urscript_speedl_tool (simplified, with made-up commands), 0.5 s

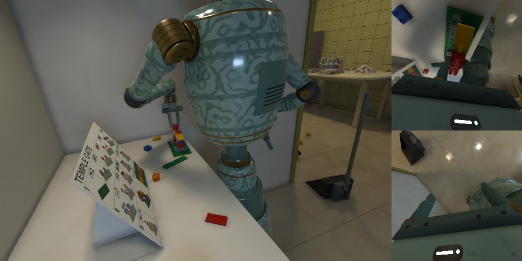R 381 508 1021, 45 89 -5, -18 3 -98, 110. L -141 356 1012, 10 93 -35, 96 1 29, 30. Base. Camera 1240, -3 37 93, 100 8 0

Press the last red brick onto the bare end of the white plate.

right: speedl(in_tool([0.000, 0.000, 0.000, 0.00, 0.00, 0.00]), a=5)
right: rq_move(0)
left: speedl(in_tool([0.010, 0.002, 0.018, 0.00, 0.00, 0.00]), a=5)
left: rq_move(207)
set_base([0.000, 0.000, 0.000])
